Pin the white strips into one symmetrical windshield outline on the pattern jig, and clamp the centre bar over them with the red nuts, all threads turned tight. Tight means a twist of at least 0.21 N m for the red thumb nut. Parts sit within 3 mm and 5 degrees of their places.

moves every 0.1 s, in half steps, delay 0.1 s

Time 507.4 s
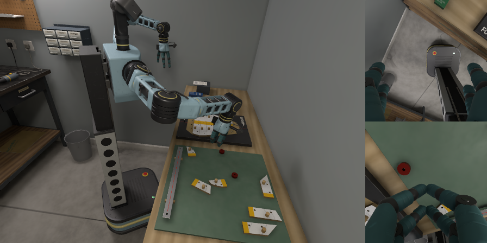C532 R550642439488599507443499418000t519494631i519507631m481506632r481494632e491576397 L475594590500600500539500408112t519566631i519434631m481434631r481566631e404531618

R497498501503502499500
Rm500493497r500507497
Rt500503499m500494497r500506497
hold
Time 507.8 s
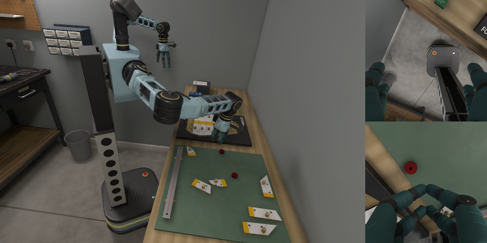C532 R550642440489599508442500419000t519494631i519507631m481506632r481494632e491576397 L475594590500600500539500408112t519566631i519434631m481434631r481566631e404531618

R494498493500498500500t500501499i500497498m500496497r500504497
R487498479500492500500t500494500i500504500m500504499r500496499
R475498454500486500500t500486501i500514501m500515500r500485500
R463500426500476500500t500483501i500517501m500518500r500482500
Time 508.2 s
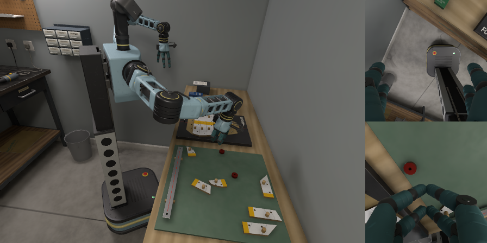C532 R549642438488599508444500417001t519491631i519508630m481508631r481492631e489575396 L475594590500600500539500408112t519566631i519434631m481434631r481566631e404531618

R450500397500468500500
R439498372500460500500
R429498355498454499500m500503500
R425498344498450499500r500499500
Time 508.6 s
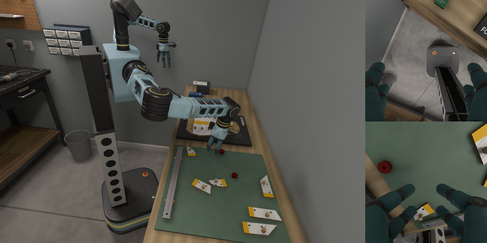C532 R542642424487599507457501410030t519476632i519523631m481523631r481477631e480570392 L475594590500600500539500408112t519566631i519434631m481434631r481566631e404531618

R427508349498452499500r500501500e424468488
R436528364499456502500r500501500
R447546389499464502500m500499500
R460554417499472502500
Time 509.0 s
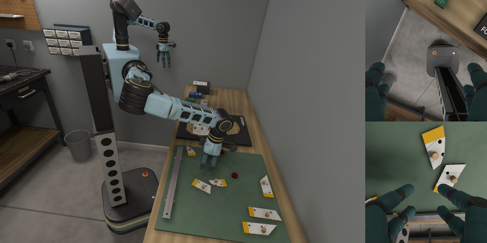C532 R529645395486599502487501401032t519476632i519524631m481524631r481476631e465563389 L475594590500600500539500408112t519566631i519434631m481434631r481566631e404531618

R472546444498482499500
R484528471
R491510490498496499500
hold
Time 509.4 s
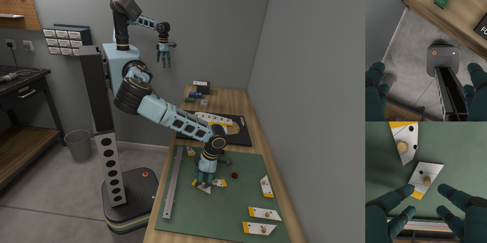C532 R525652386486599501497500400032t519476632i519524631m481524631r481476631e465563389 L475594590500600500539500408112t519566631i519434631m481434631r481566631e404531618

R497498501
hold
R497500501t500506500i500494500m500495500r500505500
R497510503
R494522504t500506500i500494500m500495500r500505500
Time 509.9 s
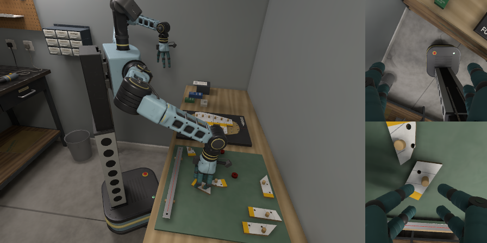C532 R525652386486599500497500400027t519478632i519522631m481522631r481478631e465563389 L475594590500600500539500408112t519566631i519434631m481434631r481566631e404531618

R495528502t500506500i500494500m500495500r500505500
R496528500t500506500i500494500m500495500r500505500
R497520501t500506500i500494500m500495500r500505500
R497512501t500506500i500494500m500495500r500505500
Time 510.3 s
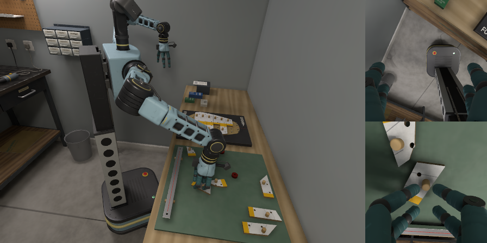C532 R525657386486599500497500400013t519486632i519515631m481516631r481484631e467564389 L475594590500600500539500408112t519566631i519434631m481434631r481566631e404531618

R497506501t500506500i500497500m500495500r500505500
Rt500501499i500499499m500495500r500505500
Rm500495500r500505500
Rm500495500r500505500
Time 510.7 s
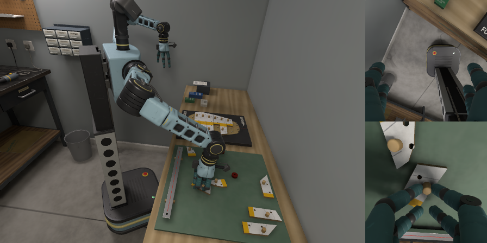C532 R525658386486599500498500400010t519489632i519514632m481511631r481489631e467564389 L475594590500600500539500408112t519566631i519434631m481434631r481566631e404531618

Rm500495500r500505500
Rt500503499i500497499m500498499r500502499
Rt500504499i500494498m500496498r500504498
hold
Rt500504499
Ri500494498
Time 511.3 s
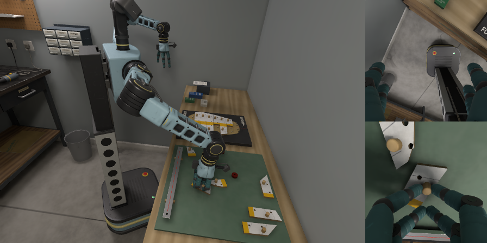C532 R525658386486599500498500400009t519489631i519514631m481507631r481493631e467564389 L475594590500600500539500408112t519566631i519434631m481434631r481566631e404531618

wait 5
R497498501
R497494501
R497488501
R497476501
R497466501
R497454501
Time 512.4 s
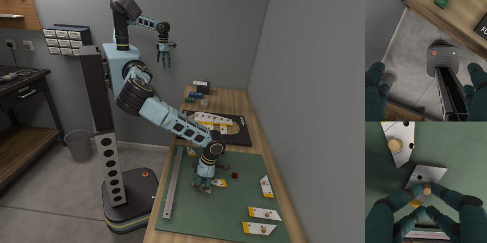C532 R525657386486599500498500400009t519489631i519514631m481507631r481493631e466564389 L475594590500600500539500408112t519566631i519434631m481434631r481566631e404531618

R497446501
R497450501
R499462502
R504464515500504500500e494502499
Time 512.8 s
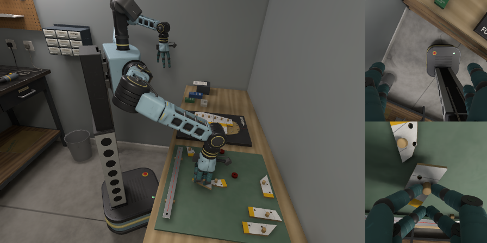C532 R525649386486599500497500400009t519489631i519514631m481507631r481493631e463561389 L475594590500600500539500408112t519566631i519434631m481434631r481566631e404531618

R512460532500510500500
R525466562500520500500
R538478587500528500500
R553492618500536500500
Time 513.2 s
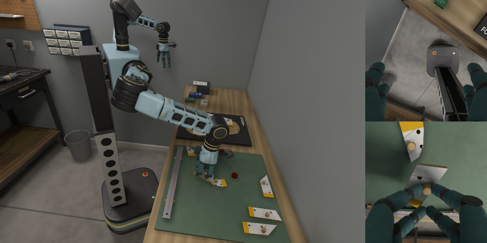C532 R528642392486599501490500400009t519489631i519514631m481507631r481493631e464562390 L475594590500600500539500408112t519566631i519434631m481434631r481566631e404531618

R563498638500542500500
R568500651500546500500
R571500656503548499500
R572498659503548499500
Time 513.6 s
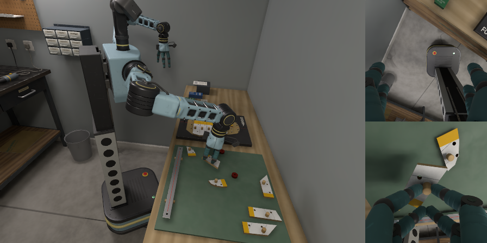C532 R539642415486599504467499406009t519489631i519514631m481507631r481493631e478568391 L475594590500600500539500408112t519566631i519434631m481434631r481566631e404531618

R572498659501550498500
R572498657501550498500
R574498658501550498500
R574498658501548498500e606552582
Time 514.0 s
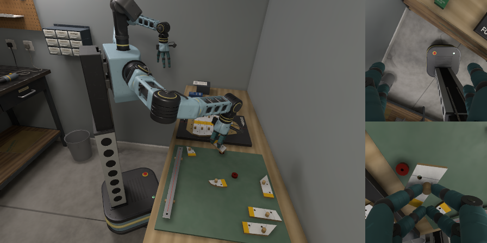C532 R552642442488599508441499419009t519489631i519514631m481507631r481493631e495579400 L475594590500600500539500408112t519566631i519434631m481434631r481566631e404531618

R572498657501548498500
R575498656501550498500
R574498653501550498500
R569500640499546497500
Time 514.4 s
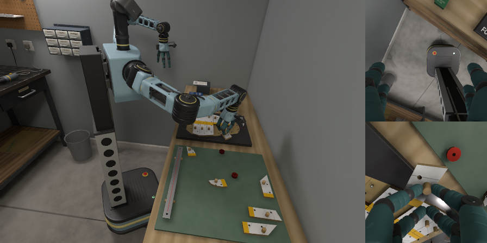C532 R565642469490599511421499439009t519489631i519514631m481507631r481493631e512586417 L475594590500600500539500408112t519566631i519434631m481434631r481566631e404531618

R559504623499540497500
R545518595499530497500
R533530567500522496500
R519532537
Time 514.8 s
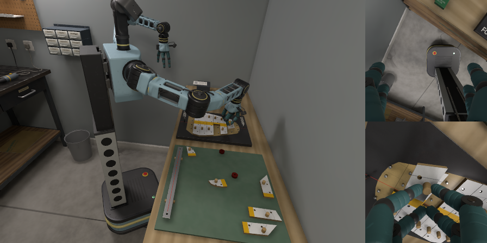C532 R575644489493599512409498458009t519489631i519514631m481507631r481493631e520589434 L475594590500600500539500408112t519566631i519434631m481434631r481566631e404531618

R509524515502506496500
hold
hold
hold
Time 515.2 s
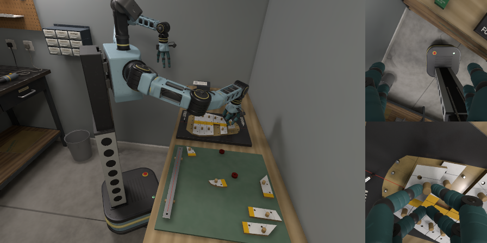C532 R577647493494599513408500462009t519489631i519514631m481507631r481493631e521590436 L475594590500600500539500408112t519566631i519434631m481434631r481566631e404531618

hold
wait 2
R497500497
hold
R497498497
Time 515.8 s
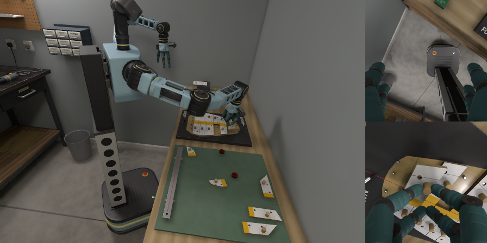C532 R577648493495599513408500462009t519489631i519514631m481507631r481493631e521590436 L475594590500600500539500408112t519566631i519434631m481434631r481566631e404531618

hold
R496498498
hold
hold
R499510497501502498500
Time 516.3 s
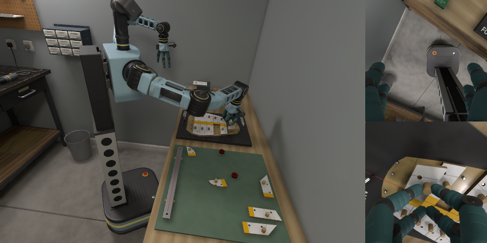C532 R576648492495599513408500462009t519489631i519514631m481507631r481493631e521590436 L475594590500600500539500408112t519566631i519434631m481434631r481566631e404531618

R501520498503502497500
R501524498
R500522500
R498518499
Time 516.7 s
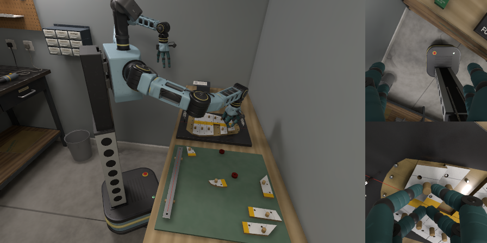C532 R577651492496599514407501462009t519489631i519514631m481507631r481493631e520592435 L475594590500600500539500408112t519566631i519434631m481434631r481566631e404531618

R498514499
R498512499
R496512500
R496512500
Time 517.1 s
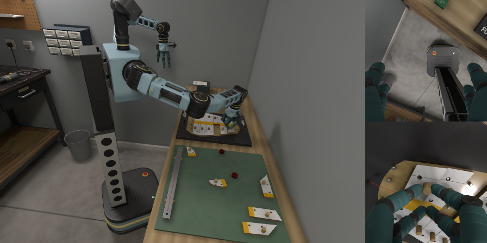C532 R577654492496599515407502462009t519489631i519514631m481507631r481493631e520592435 L475594590500600500539500408112t519566631i519434631m481434631r481566631e404531618

R496512498
R498506499
hold
hold
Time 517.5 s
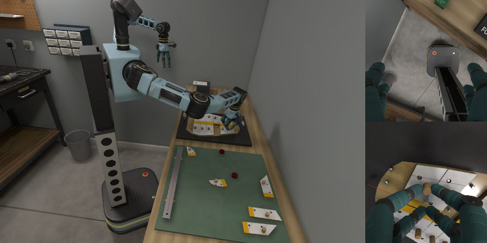C532 R577655492496599514407502462009t519489631i519514631m481507631r481493631e520593436 L475594590500600500539500408112t519566631i519434631m481434631r481566631e404531618

Ri500496499m500497499r500503499
R498496499t500501500i500499500m500499500r500501500
R498490499t500499500i500501500m500501500r500499500
R498478499t500497500i500503500m500503500r500497500
R498462499t500495500i500505500m500505500r500495500
R496450498t500487499i500513499m500516500r500485500
